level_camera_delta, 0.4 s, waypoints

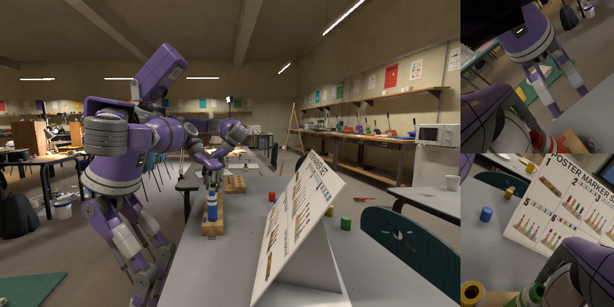R -66 236 732, 0 100 0, 88 0 -47, 16, tips 15 24 124, 15 66 125, 7 44 63, -10 43 56. L -73 236 891, 0 100 -1, 100 0 -6, 15, tips 16 -25 124, 15 -66 125, 7 -45 63, -10 -43 56. Base. Camera 1181, 0 15 99, 100 1 0

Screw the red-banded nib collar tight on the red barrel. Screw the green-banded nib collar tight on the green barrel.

R499500500500432500505t500496500i500504500r500499500 L501499501500433500505t500504500i500496500m500500500r500501500 B500500500
